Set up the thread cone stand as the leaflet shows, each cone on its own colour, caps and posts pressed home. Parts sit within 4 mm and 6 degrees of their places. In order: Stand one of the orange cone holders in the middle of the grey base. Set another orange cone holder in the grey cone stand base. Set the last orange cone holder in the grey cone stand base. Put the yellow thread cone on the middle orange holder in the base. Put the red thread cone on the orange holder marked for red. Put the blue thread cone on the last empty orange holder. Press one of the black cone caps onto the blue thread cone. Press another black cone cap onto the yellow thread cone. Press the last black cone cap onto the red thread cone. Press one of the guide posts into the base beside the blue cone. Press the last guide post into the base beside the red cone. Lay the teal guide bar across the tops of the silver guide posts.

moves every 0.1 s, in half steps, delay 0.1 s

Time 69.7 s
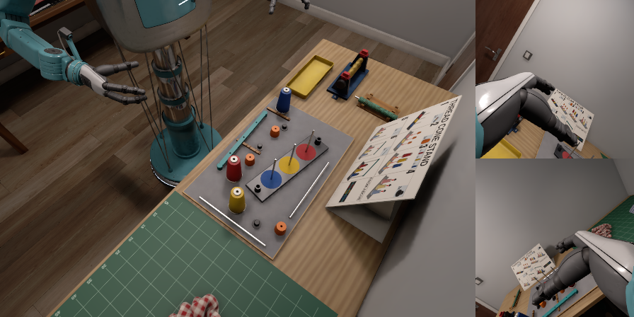C557 R436628392594515532532501405096t515488623i521606624m504606625e331622449 L544632485509513401402520494096t515512623i521394624m504394625e468622583

hold
B501497500
B504489499
B507477497
B511466496
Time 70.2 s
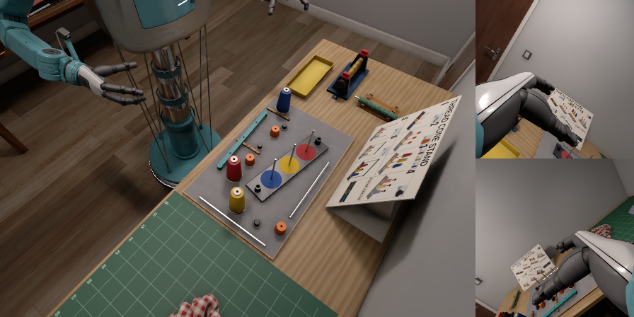C557 R435627390594515531532501405096t515488623i521606624m504606625e330622447 L543632483509512401402520494096t515512623i521394624m504394625e467622581

B514456495
B516449495
B518444494
B519440493
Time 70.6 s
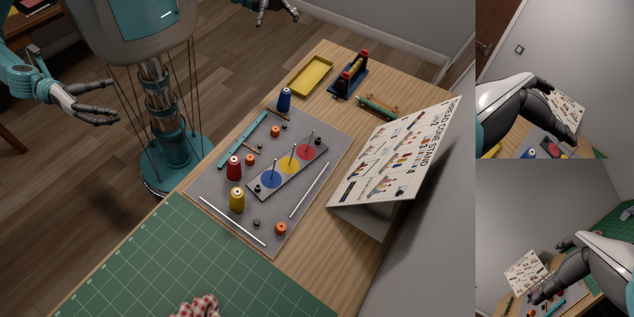C557 R421627372594515530530501405096t515488623i521606624m504606625e318622433 L531632463507513401402520495096t515512623i521394624m504394625e458622565

B520438493
B520439493
B518443494
B516448494
